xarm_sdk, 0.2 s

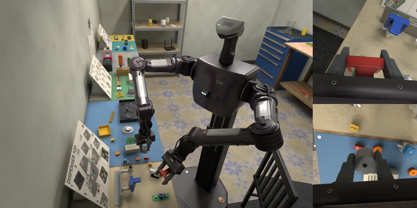R 457 -188 113, 1 0 -100, 93 -37 1, 33. L 551 42 177, 65 -15 -74, -22 -98 0, 54. Base. Camera 1005 438 1037, -58 -58 -58, -73 69 4
right.set_servo_cartesian([457.2, -188.1, 113.0, 179.6, -0.3, 68.6])
right.set_gripper_position(255)
left.set_servo_cartesian([551.3, 41.8, 177.2, 179.8, -41.9, -12.3])
left.set_gripper_position(419)
base.move(0.0, 0.0, 0.0)

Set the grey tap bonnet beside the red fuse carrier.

right.set_servo_cartesian([403.8, -199.7, 90.4, 180.1, -0.2, 57.6])
right.set_gripper_position(1)
left.set_servo_cartesian([550.9, 42.3, 177.5, 179.8, -41.9, -12.3])
left.set_gripper_position(343)
base.move(-0.2, 0.2, 0.0)
